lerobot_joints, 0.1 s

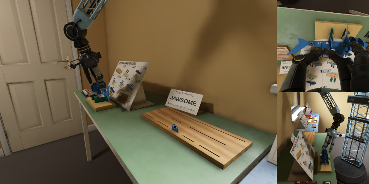R joints 41 81 45 120 51 -58 -127, 625 -47 162, 29 -21 -93, 73 68 8, 0, tips 0 -11 175, 30 95 176, 0 9 177, -30 95 176. Torso joints 817. Camera -100 -380 298, 96 15 -25, 15 -99 -2
{"j1.pos": 41.3, "j2.pos": 80.7, "j3.pos": 44.8, "j4.pos": 119.8, "j5.pos": 51.2, "j6.pos": -58.4, "j7.pos": -127.1, "grip.pos": 0, "thumb_x.pos": 0.0, "thumb_y.pos": -11.0, "thumb_z.pos": 174.9, "index_x.pos": 30.3, "index_y.pos": 94.9, "index_z.pos": 176.1, "middle_x.pos": 0.0, "middle_y.pos": 8.6, "middle_z.pos": 177.4, "ring_x.pos": -30.3, "ring_y.pos": 95.0, "ring_z.pos": 175.6, "t1.pos": 816.6}

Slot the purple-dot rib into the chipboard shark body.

{"j1.pos": 41.1, "j2.pos": 81.7, "j3.pos": 44.2, "j4.pos": 119.1, "j5.pos": 50.1, "j6.pos": -58.3, "j7.pos": -126.8, "grip.pos": 0, "thumb_x.pos": 0.0, "thumb_y.pos": 7.8, "thumb_z.pos": 165.6, "index_x.pos": 30.3, "index_y.pos": 94.6, "index_z.pos": 176.3, "middle_x.pos": 0.0, "middle_y.pos": -21.9, "middle_z.pos": 160.0, "ring_x.pos": -30.3, "ring_y.pos": 94.6, "ring_z.pos": 175.8, "t1.pos": 816.0}
